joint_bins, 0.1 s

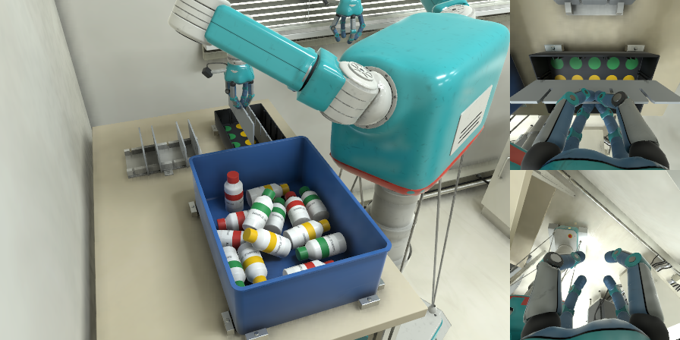R joints 79 73 -51 120 -74 103 15, 381 -275 219, -2 -2 -100, -62 -79 3, 42, tips 0 -28 123, 27 0 123, 0 28 123, -28 0 123. L joints 114 57 -108 110 -69 65 82, 430 183 139, 0 0 -100, 96 27 0, 3, tips 0 7 123, 7 0 123, 0 -9 123, -9 0 123. Torso joints 388. Base. Camera -313 923 693, 54 -58 -60, -74 -68 -1

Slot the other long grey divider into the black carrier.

128 128 128 128 128 128 128 85 128 128 128 128 128 128 128 128 128 128 128 128 127 128 127 129 127 126 129 0 128 129 129 128 129 128 127 128 128 127 129 129 128 128 128 128
